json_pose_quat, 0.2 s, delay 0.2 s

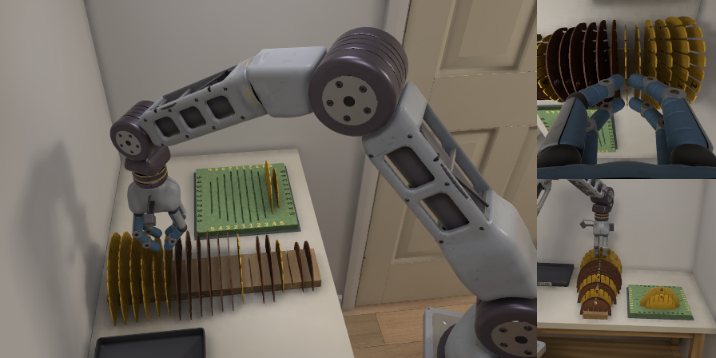R 921 -88 134, -1 0 -100, 94 34 -1, 5, tips 18 -10 146, 18 10 146, -18 10 147, -18 -11 146. Base. Camera 566 536 854, 17 -75 -64, -97 -23 0
{"arm": {"position": [0.921, -0.088, 0.134], "rotation": [0.003, -0.575, -0.818, 0.002], "gripper": 0.005, "thumb": [0.018, -0.010, 0.146], "index": [0.018, 0.010, 0.146], "middle": [-0.018, 0.010, 0.147], "ring": [-0.018, -0.011, 0.146]}, "base": [0.000, 0.000, 0.000]}

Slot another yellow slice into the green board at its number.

{"arm": {"position": [0.921, -0.088, 0.117], "ring": [-0.018, -0.010, 0.146]}}
